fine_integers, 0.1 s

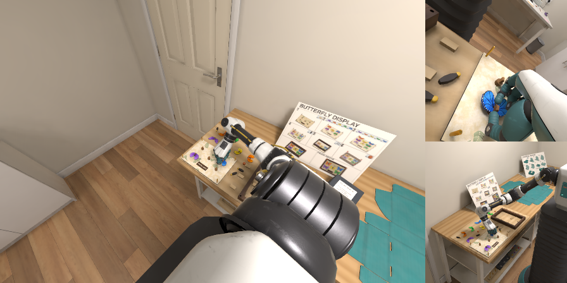R 334 -437 27, 0 4 -100, -1 100 4, 7, tips 18 30 107, 18 59 110, 6 45 64, -10 42 58, -22 41 52. Base. Head -46 49. Camera 46 -62 739, 46 -47 -75, -72 -70 0
33356,-43729,2666,-186,31403,644,711,1764,2993,10728,1831,5942,10972,622,4466,6430,-976,4179,5771,-2157,4096,5224,0,0,0,-7995,8488

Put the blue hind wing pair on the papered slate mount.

33356,-43731,2675,-185,31403,642,867,1713,2693,10728,1780,6393,10771,622,4316,7035,-976,4129,6171,-2057,3946,5624,4,1,-1,-7991,8488
